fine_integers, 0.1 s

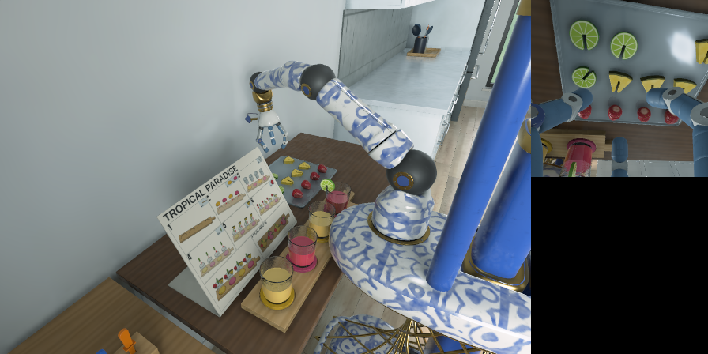R 586 -205 172, -19 -6 -98, -39 -91 13, 61, tips 0 -38 147, 34 19 147, -33 20 147. Base. Camera 2 724 691, 48 -71 -52, -84 -54 -4
58634,-20453,17233,29719,-6256,-2608,6108,0,-3842,14688,3370,1891,14711,-3326,1950,14666,0,0,0

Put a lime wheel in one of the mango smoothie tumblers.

60200,-21254,12186,28643,-11700,-959,6099,0,-3771,14682,3357,1877,14711,-3324,1985,14661,1,2,0
